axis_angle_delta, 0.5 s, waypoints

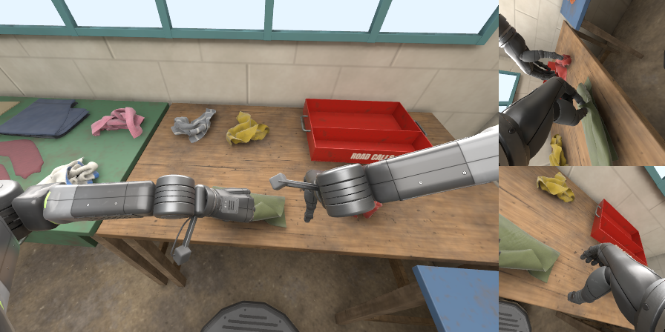R 386 -124 914, -3 1 -100, 99 -12 -3, 78, tips 15 1 125, 21 94 126, 4 94 125, -13 95 122, -27 95 107. L 362 50 877, 45 -1 -89, 2 100 0, 0, tips 13 -42 123, 16 -57 124, 7 -45 63, -10 -43 56, -22 -41 51. Base. Head 4 46. Camera 93 6 1377, 66 5 -75, 7 -100 0

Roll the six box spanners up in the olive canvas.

right position: -3.1 -0.4 -1.0; rotation: -0.13 -0.99 0.00 10.8; gripper: 7.4; thumb: 0.0 0.2 0.0; index: 0.0 -0.2 0.0; middle: 0.0 -0.3 0.0; ring: 0.0 -0.2 0.0; little: 0.0 -0.2 0.1
left position: 3.3 -0.3 5.1; rotation: -0.02 0.98 0.17 13.0; thumb: 0.5 -2.3 -1.1; index: 0.5 2.2 -1.0; middle: 0.0 0.0 0.0; ring: 0.0 0.0 0.0; little: 0.1 0.0 0.1
base: 0.0 0.0 0.0
head: 0.1 0.0
